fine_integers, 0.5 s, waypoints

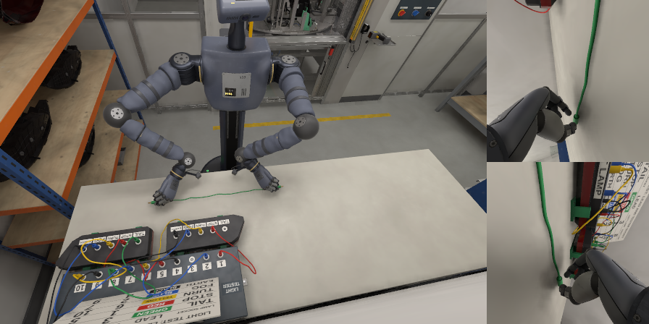R 496 -363 23, 10 -80 -59, 100 9 3, 6, tips 15 31 124, 15 62 126, 6 43 74, -10 40 66, -22 39 60. L 447 179 23, -5 81 -58, -100 -9 -4, 6, tips 15 -32 124, 15 -62 125, 6 -43 74, -10 -40 66, -21 -39 59. Base. Camera 966 -74 908, -60 10 -79, 8 99 6
49565,-36276,2335,15711,16963,-7644,618,1503,3146,12429,1536,6200,12586,621,4328,7381,-992,4009,6592,-2169,3885,5971,44672,17894,2344,-17444,15600,8559,605,1488,-3163,12417,1533,-6198,12526,645,-4336,7411,-993,-4021,6573,-2112,-3926,5935,0,0,0

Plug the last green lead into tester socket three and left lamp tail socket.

49554,-36251,830,15709,16977,-7618,585,1512,3107,12431,1524,6186,12580,612,4332,7395,-997,4007,6563,-2148,3881,5966,44637,17910,782,-17451,15623,8527,595,1618,-3109,12395,1523,-6165,12524,640,-4349,7340,-999,-4015,6557,-2160,-3935,5929,0,0,3
